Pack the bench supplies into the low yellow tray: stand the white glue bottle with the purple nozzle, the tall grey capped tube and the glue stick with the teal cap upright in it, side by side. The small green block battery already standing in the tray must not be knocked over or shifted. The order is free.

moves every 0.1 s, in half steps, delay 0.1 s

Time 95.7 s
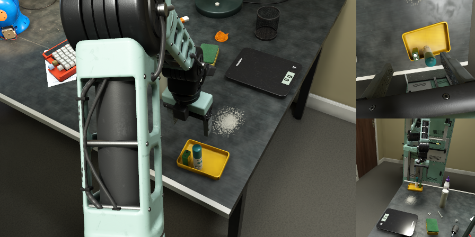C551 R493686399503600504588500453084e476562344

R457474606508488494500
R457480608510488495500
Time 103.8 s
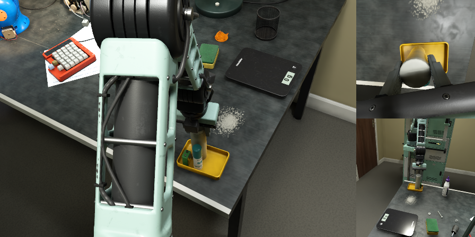C551 R499695398506598520596500473054e485564345

R498498499
hold
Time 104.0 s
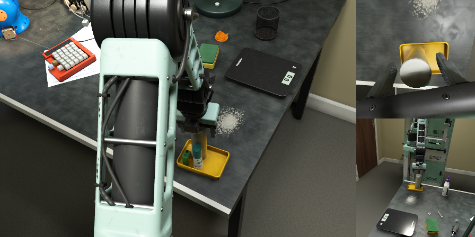C551 R499695398506598520596500473070e485564345

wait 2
R498478499
R498454499500500500497
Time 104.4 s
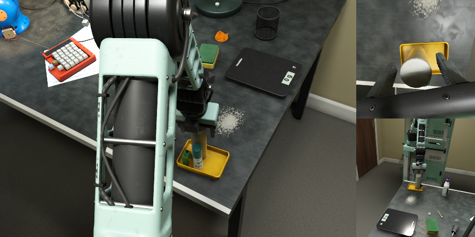C551 R499695398506598520596500473070e484564345

R494424500497496501500
R485408506495490502500e481456451
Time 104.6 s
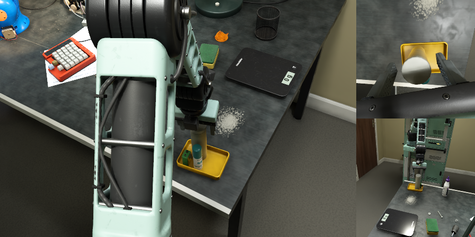C551 R499691398506598520596500473070e484562343

R465402516493486502500e471462454
R444412527491486501500
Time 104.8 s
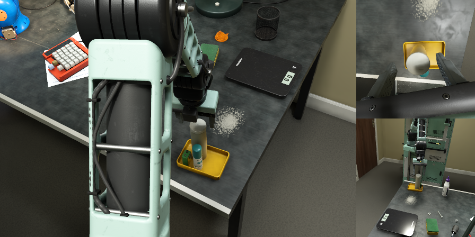C551 R498683399505598519597500475070e482557338

R423434539489484501500
R410458547489484502500
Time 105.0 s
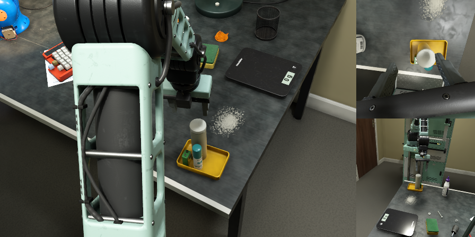C551 R493674401503599517598500480067e479554334

R400482550489484502500
R400496552489484501500
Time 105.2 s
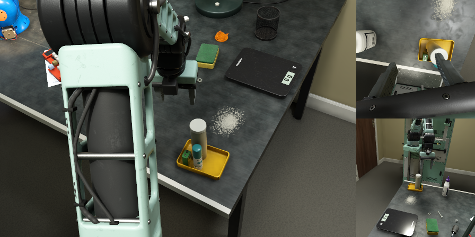C551 R484669406502599513599500486067e475555335

R397506554489482501500
R397510554491482501500
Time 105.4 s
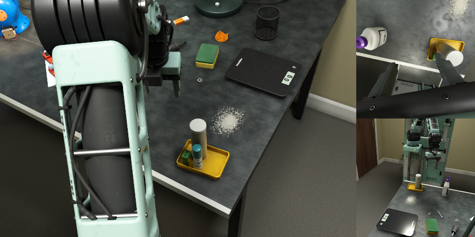C551 R475668411501600509600500491067e471557338

R402514551491484501500
R405514550492486499500
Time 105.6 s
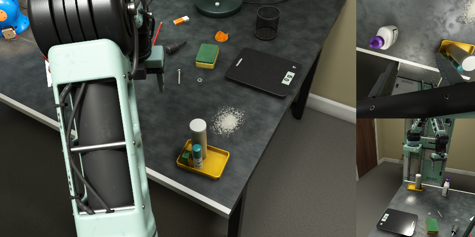C551 R465669416500600506600500497067e468562343

R417514544494488500500
R436510533496490501500
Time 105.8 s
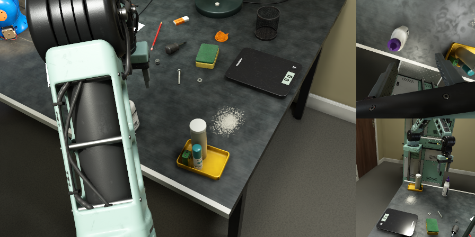C551 R455671421500600502600500502067e463567348

R459506522
R473502512
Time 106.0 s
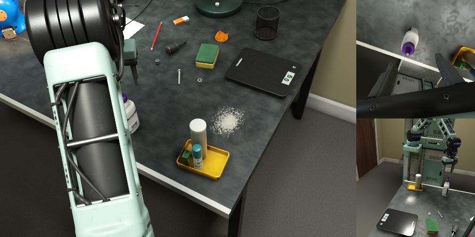C551 R449672425500600500600500506067e460572351

R487500506500498500500
hold
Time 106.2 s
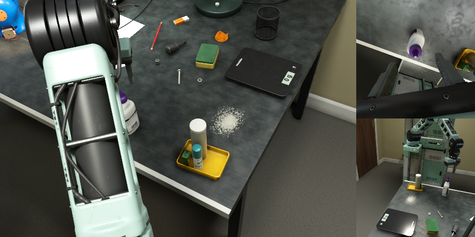C551 R445673426500600500600500507067e459574352

hold
hold
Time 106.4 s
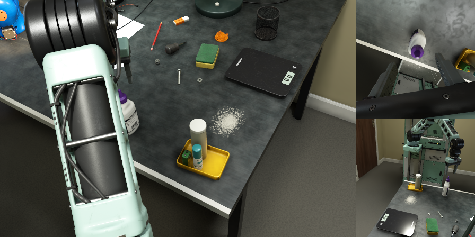C551 R445673427500600500600500507067e459574353

hold
R499498497
R499498496
hold
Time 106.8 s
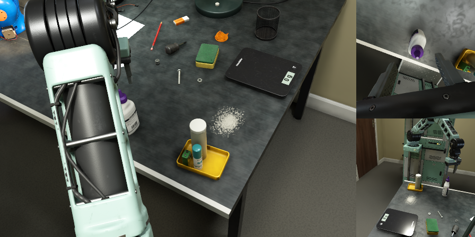C551 R445673427500600500600500507067e459574353

hold
hold
R501518498
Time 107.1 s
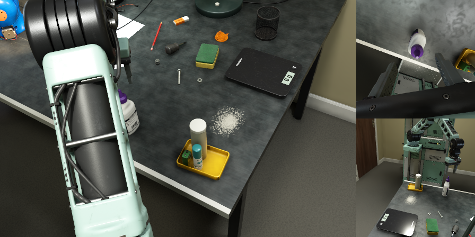C551 R445673426500600500600500507067e459574352

R503538497
R504556495
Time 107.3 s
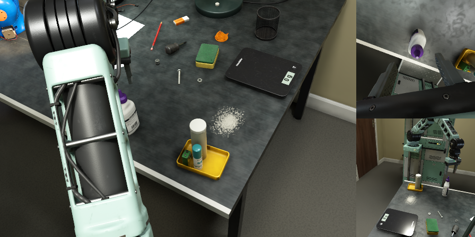C551 R445674427500600500600500507067e459574353

R501558496
R501556498
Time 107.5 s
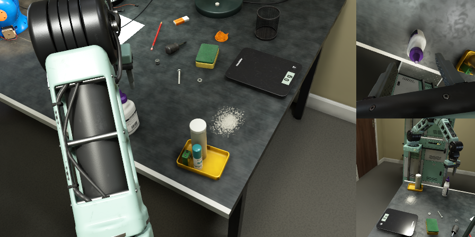C551 R446679426500600500600500507067e459577354

R501546498
R501532498
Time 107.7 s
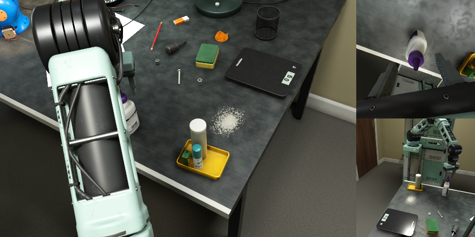C551 R446685426500600500600500507067e459579356

R499520497
R498510499
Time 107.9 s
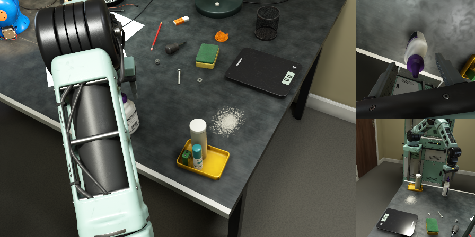C551 R446689426500600500600500507067e458581357

hold
hold
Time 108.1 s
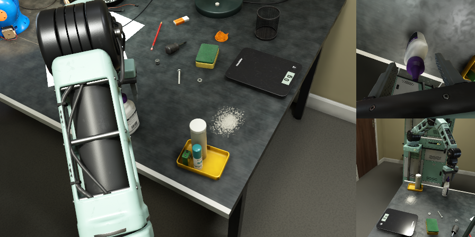C551 R446690426500600500600500507067e458582358

R499498497500500500460
R499498497500500500460
R499498497500500500460
hold
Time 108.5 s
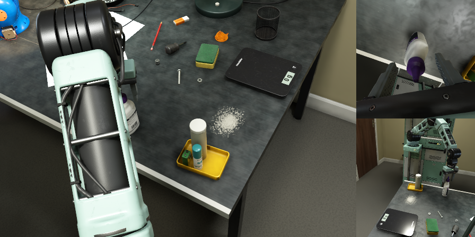C551 R446690426500600500600500507067e458582358

hold
R500498500500500500460
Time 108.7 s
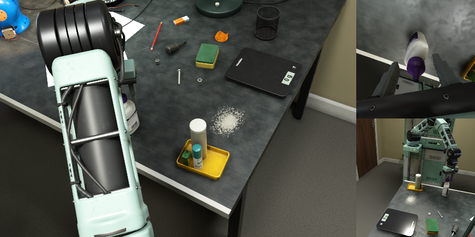C551 R446690426500600500600500507043e458582358

R500498500500500500490
R501498498500500500490
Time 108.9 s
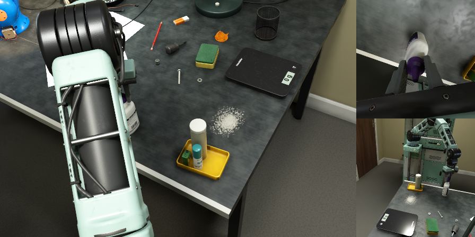C551 R446690426500600500600500507029e458582358

R501498498500500500490
hold
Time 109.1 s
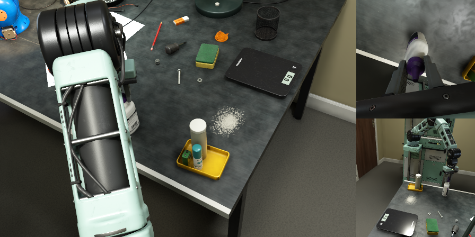C551 R446690426500600500600500507029e458582358

hold
hold
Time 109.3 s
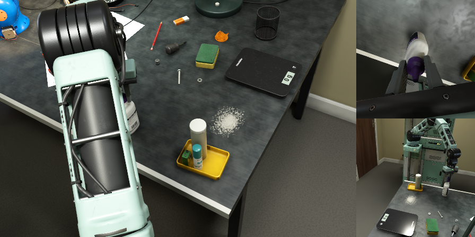C551 R446690426499600500600501507029e459582358

R499498497
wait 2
R499480497
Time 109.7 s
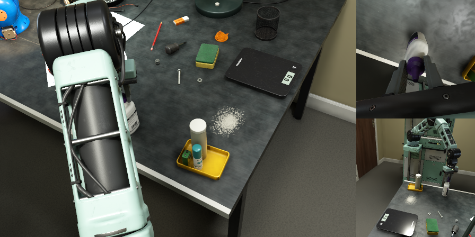C551 R446690426500600500600500507029e459582358

R500460500
R506438508
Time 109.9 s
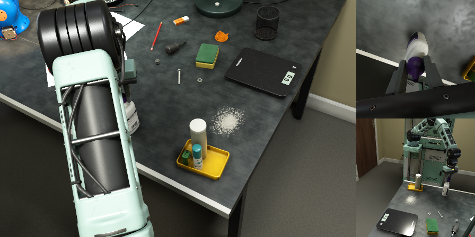C551 R446690426500600499600500507029e459582358

R516430514501500498500
R538422519
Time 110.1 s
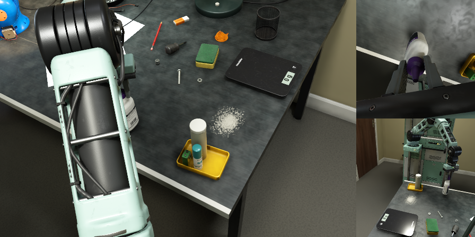C551 R446684427500600499600500507029e459580356

R560422523503498499500
R583426516502496501500
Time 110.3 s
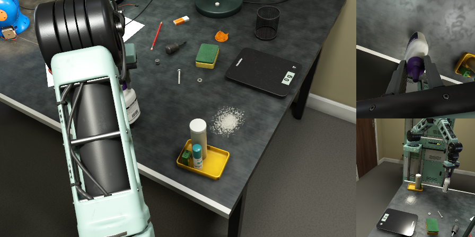C551 R449677428500600499600500507029e461577355

R594436505500496500500
R601448494500496500500
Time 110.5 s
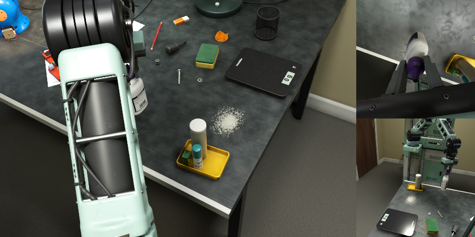C551 R457670431500600500600500509029e465575354

R604456487500496500500
R609462478500496500500
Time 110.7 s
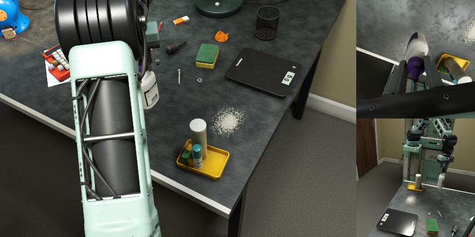C551 R466665431500600500599500510029e470572352

R609470472500496500500
R609476465501496498500
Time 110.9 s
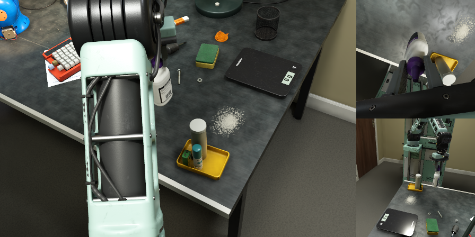C551 R477662429500600500599500511029e476569350

R607484460501496498500e543476474
R604488455500496500500e541478474
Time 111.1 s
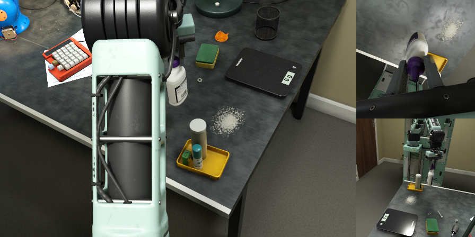C551 R488659426500600500599500513029e481567348

R604494449500496500500
R599504441498496499500
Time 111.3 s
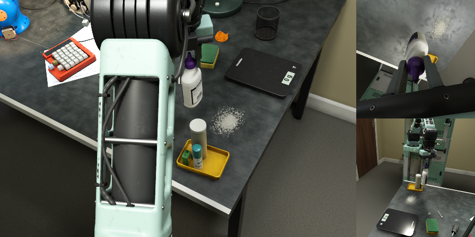C551 R498658422500600500599500514029e485565345

R590512434498496499500
R577526425500496500500
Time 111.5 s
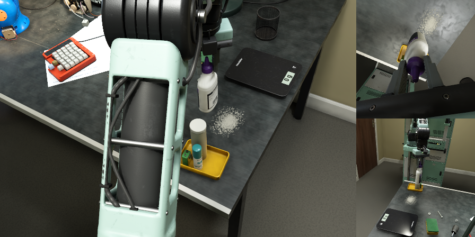C551 R509659417500600500599500516029e489563342

R558538416500496500500
R526550412500496500500
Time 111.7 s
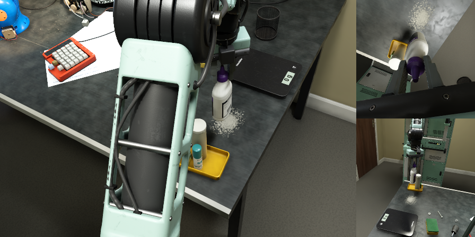C551 R517661410500600500599500517029e493561339

R496558414
R470558426500496500500
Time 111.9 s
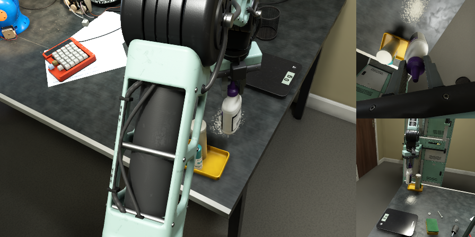C551 R521667402500600500598500518029e496559336

R458550443
R460532463
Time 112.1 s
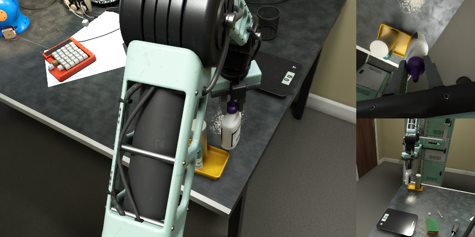C551 R519673394500600500598500519029e495557334

R470520477
R479510487
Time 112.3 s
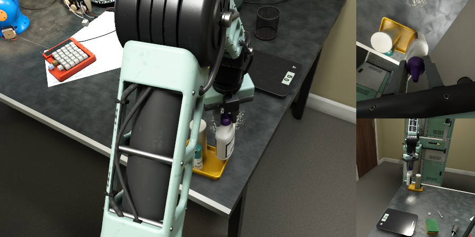C551 R515677390500600500598500520029e494557334

R484508490
hold
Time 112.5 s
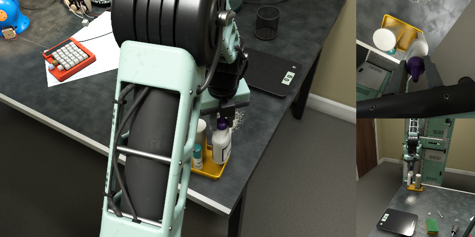C551 R513678389500600500598500520029e494557334

R495500496
hold
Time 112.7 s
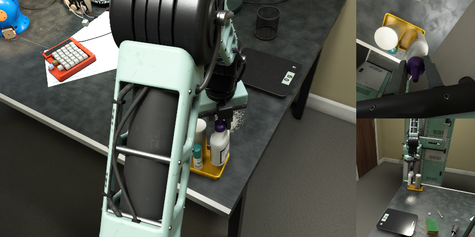C551 R512679388500600500598500520029e493557334

hold
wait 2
R487508500500498500500
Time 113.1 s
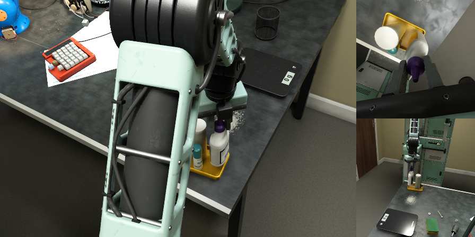C551 R512679388500600500598500520029e493557334

R478522501
R478534501
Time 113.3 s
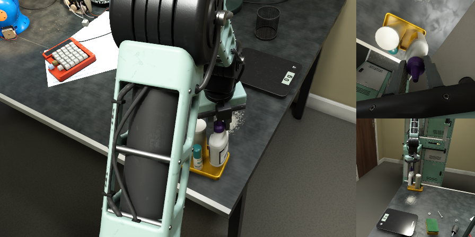C551 R510681388500600500598500521029e493557335

R489534501500498500500
R496528499
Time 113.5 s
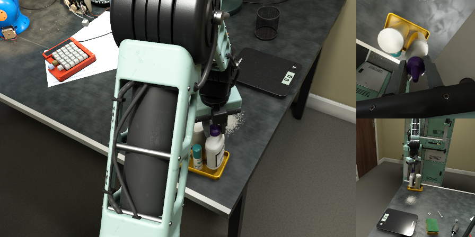C551 R509684388500600500598500521029e493559337

R498522499
R498514499
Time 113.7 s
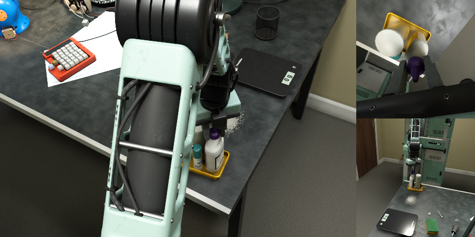C551 R508687388500600500598500522029e493560339

R498508499
hold
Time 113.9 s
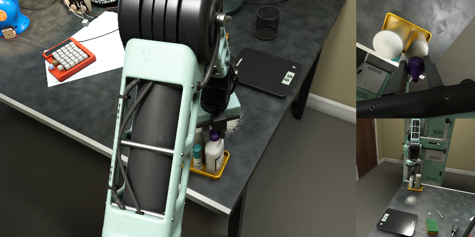C551 R508689388500600500598500522029e494561340

R499498497
hold
hold
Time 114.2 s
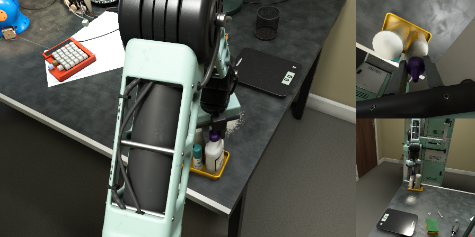C551 R508689388500600500598500522029e494562340

R498500499499500497526
hold
